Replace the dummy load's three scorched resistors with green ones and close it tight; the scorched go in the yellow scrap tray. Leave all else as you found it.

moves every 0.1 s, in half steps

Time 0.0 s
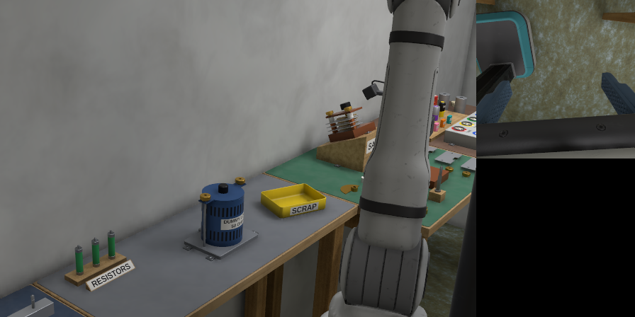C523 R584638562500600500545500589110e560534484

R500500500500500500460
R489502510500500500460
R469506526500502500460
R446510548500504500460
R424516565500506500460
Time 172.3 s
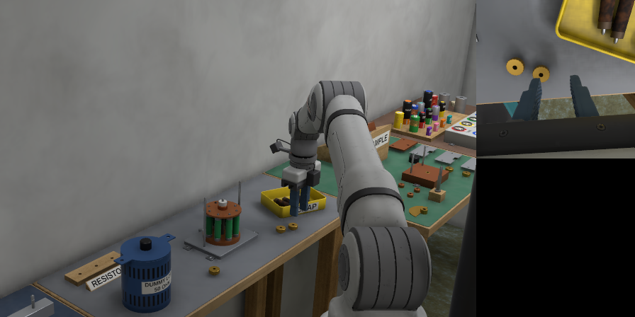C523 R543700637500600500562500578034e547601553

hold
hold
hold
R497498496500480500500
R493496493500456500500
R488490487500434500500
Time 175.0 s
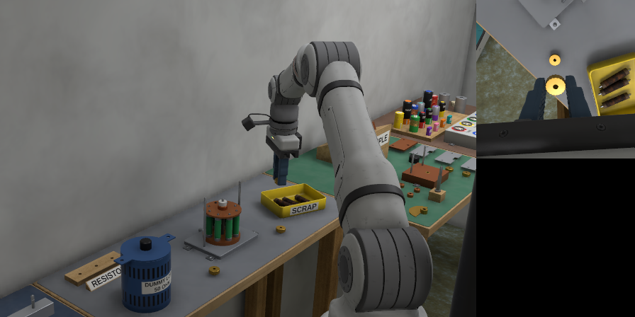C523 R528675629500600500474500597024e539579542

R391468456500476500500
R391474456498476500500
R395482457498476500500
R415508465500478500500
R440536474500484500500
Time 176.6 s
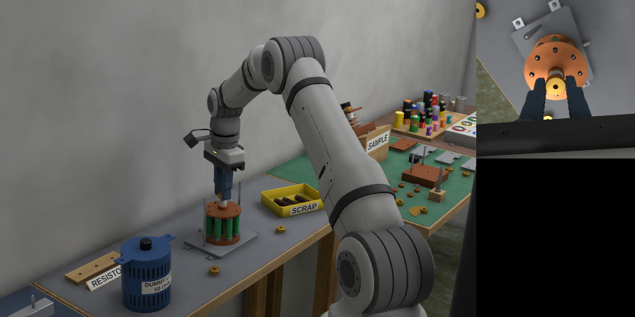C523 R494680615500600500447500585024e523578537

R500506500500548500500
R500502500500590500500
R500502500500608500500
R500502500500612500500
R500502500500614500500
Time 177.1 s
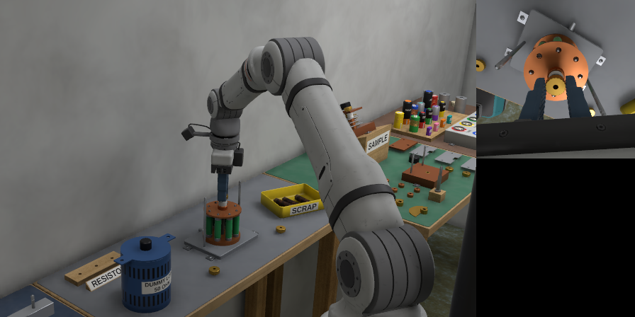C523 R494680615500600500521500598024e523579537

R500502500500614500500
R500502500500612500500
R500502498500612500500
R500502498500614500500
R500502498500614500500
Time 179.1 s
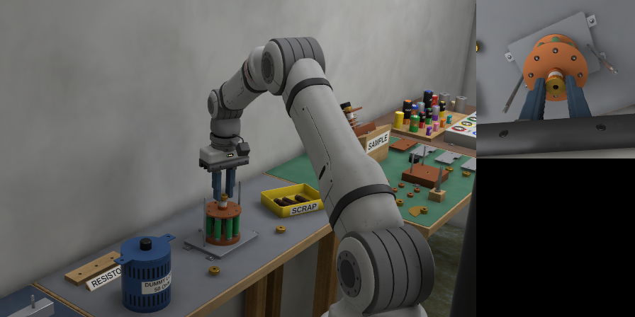C523 R494681615500600500416500446024e523578537

hold
R500500500500500500500
hold
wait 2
R498500500500448500510
R498502500500398500508
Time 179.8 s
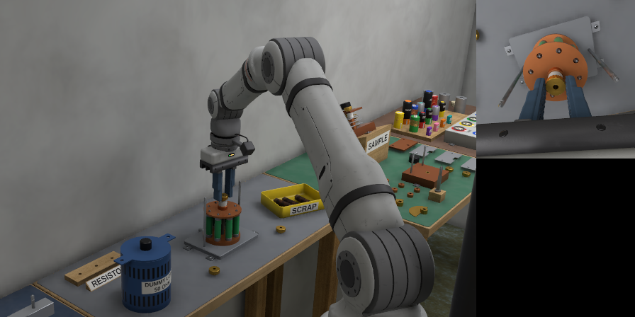C523 R494681615500600500433500426024e523578537

R498502500500382500500
R498500500500380500500
R500498500500380500500
R502498500500382500500
R500500500500382500500
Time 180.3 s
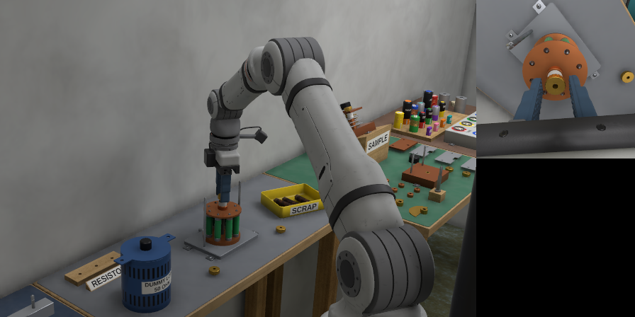C523 R494681615500600500537500407032e523578537

R500500500500380500500
R500500500500380500500
R500498500500382500500
R502498500500382500500
R502500500500382500500
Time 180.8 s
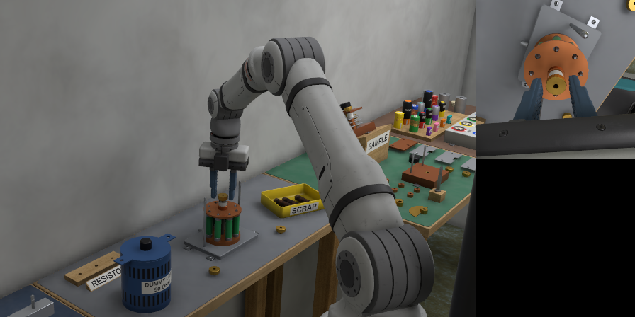C523 R494681615500600500600500493032e523578537

R500500500500382498500
R500500500500380498500
R500500498500380500500
R500500500500382500500
R500498500500382500500
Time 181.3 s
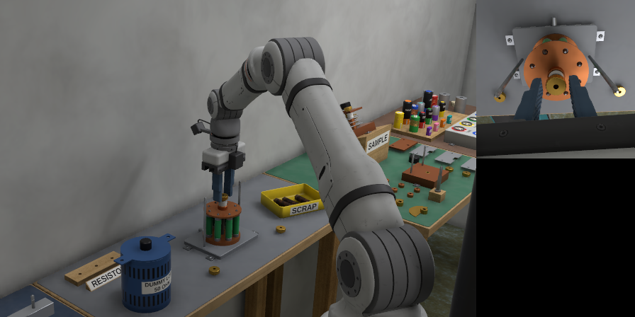C523 R494681615500600500550500587032e523579537

R500500500500380500500
R502498500500380500500
R502498500500382500500
R500500500500382500500
R500500500500382500500
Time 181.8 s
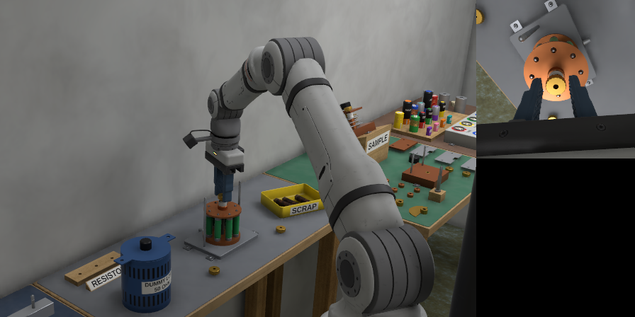C523 R494681615500600500443500582032e523578537

R500500500500380500500
R500498500500380500500
R500500498500382500500
R500500498502390500484
R500498500502434500500
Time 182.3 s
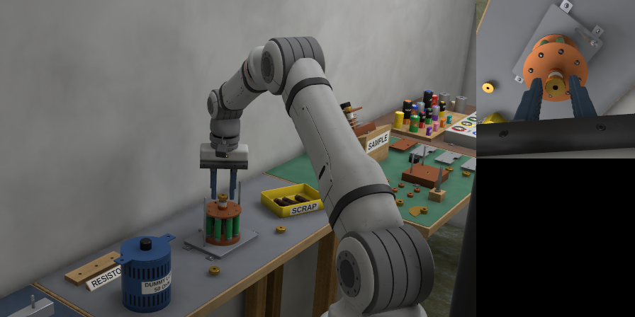C523 R494681615500600500400500492031e523578537

R500498500500488500500
R500500500500550500500
R500502500500596500500
R500502500500614500500
R500500500500618500500
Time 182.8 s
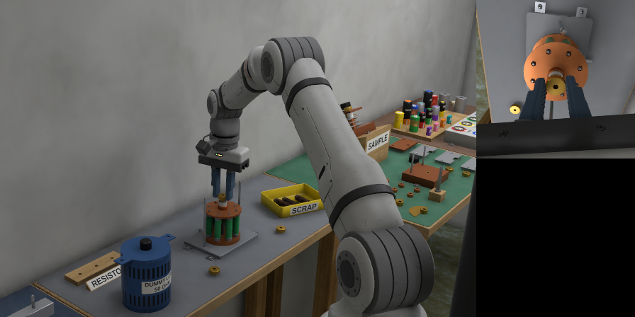C523 R494680615500600500417500556024e523578537

R500500500500620502500
R500502500500618502500
R500502500500618500500
R502502500500618500500
R502500498500618500500
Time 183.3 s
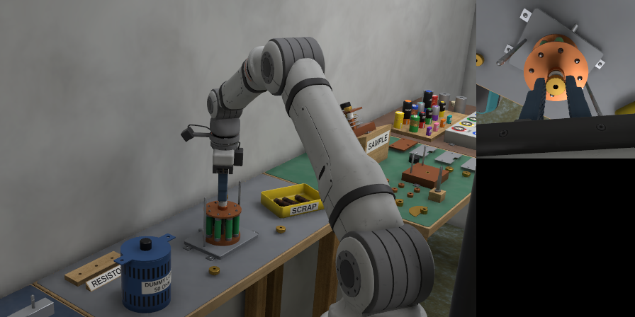C523 R494680615500600500514500599024e523578537

R502500498500620500500
R502500498500620500500
R502500498500618500500
R502500498500618500500
R499502496500618500500
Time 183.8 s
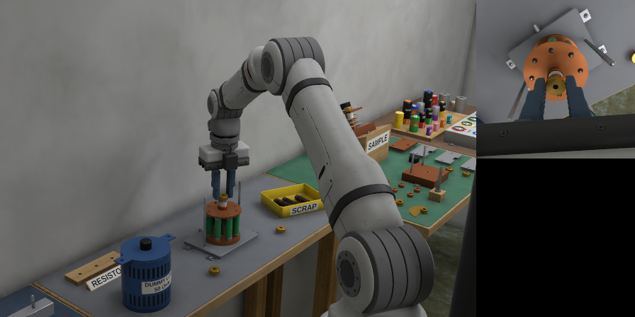C523 R494681615500600500595500531024e523578537

R499500496500618500500
R499500496498618500500
R499500496498618500500
R499500496500618500500
R497500496500620502500
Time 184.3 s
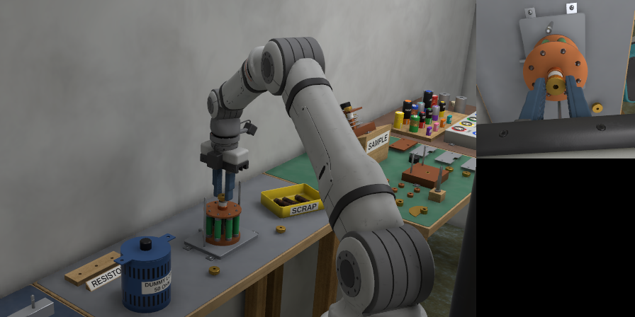C523 R494681615500600500570500428024e523578537

R497500496500620502500
R497500496500618502500
R498500498500618502500
R498500498500618502500
R498500498500618500500
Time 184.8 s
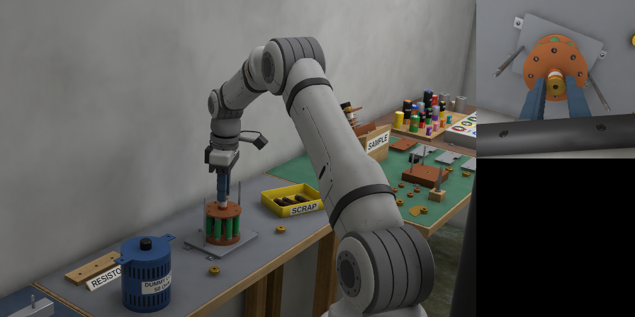C523 R494681615500600500466500406024e523578537

R498500498500618500500
R498500498500610500500
R498500500500570500500
hold
hold
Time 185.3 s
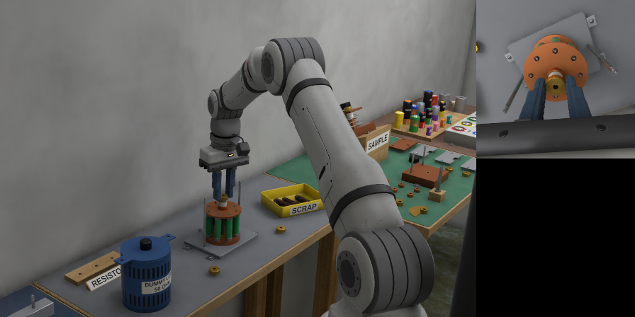C523 R494681615500600500416500445024e523579537

hold
R498500500500450500510
R498500500500400500508
R498500500500382500500
R500500500500380500500
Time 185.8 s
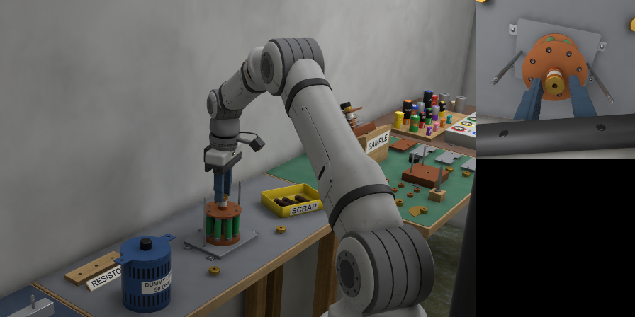C523 R494681615500600500460500408032e523579537

R502500500500380500500
R500500500500382500500
R500500500500382500500
R500500500500380500500
R502498500500380500500
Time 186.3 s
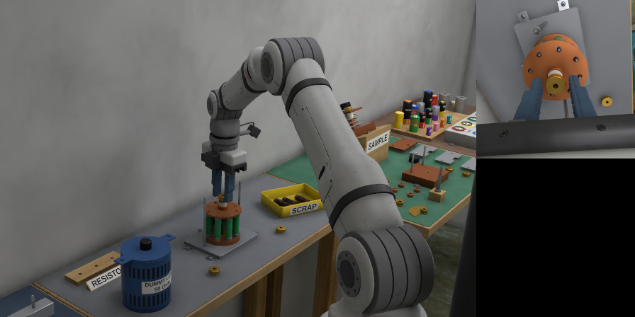C523 R494681615500600500574500433032e523578537

R500498500500382500500
R500500500500382500500
R500500500500382500500
R500500500500382500500
R500500500500380498500
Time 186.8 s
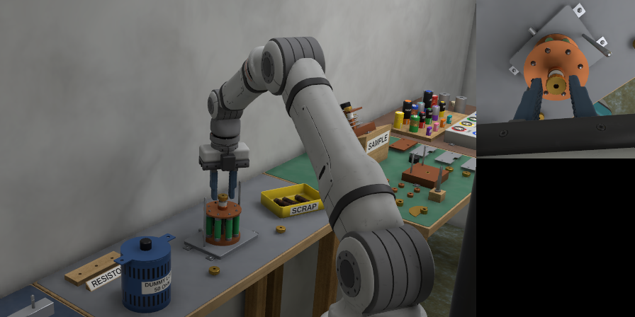C523 R494681615500600500593500537032e523578537

R500500500500380498500
R500500498500382500500
R502500500500382500500
R502498500500380500500
R500500500500380500500
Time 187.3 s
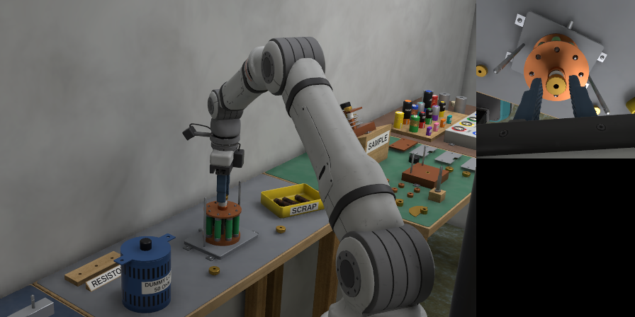C523 R494681615500600500507500600032e523578537

R500500500500382500500
R500500500500382498500
R500498500500382498500
R500498500500380500500
R500500500500380500500
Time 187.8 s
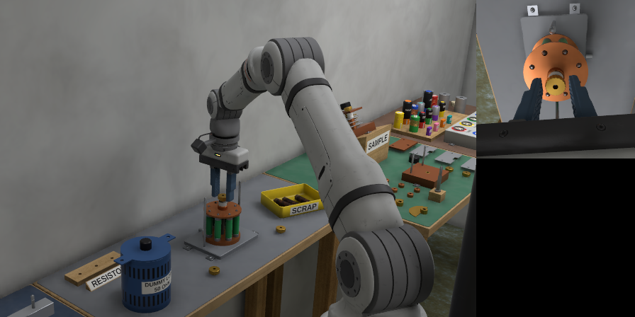C523 R494681615500600500413500549032e523579537

R500500500500382500500
R500500500500390500484
R500500500500434500500
R502500500500488500500
R500500500500550500500
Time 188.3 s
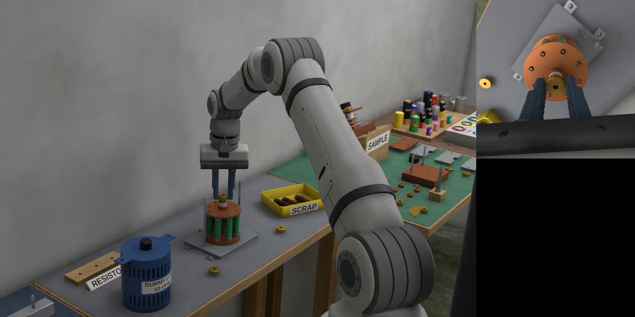C523 R494681615500600500400500496023e523579537

R500500500500596500500
R500500500500614502500
R500500500500618502490
R500500500500620500500
R500500500500618500500
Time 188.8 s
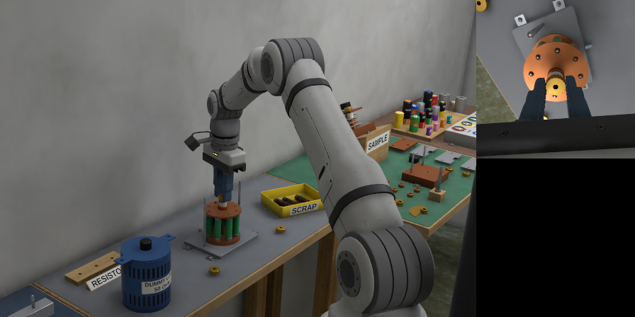C523 R494681615500600500440500580023e523579537

R500500498500618500500
R500500498500618500500
R500500498500618500500
R500500498500618500500
R500500498500620500500
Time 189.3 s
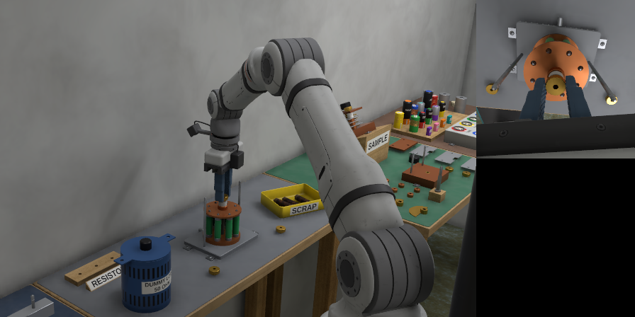C523 R494681615500600500555500583023e523579537

R500500498500620500500
R500500498500618500500
R500500498500618500500
R500500498500618500500
R500500498500618500500
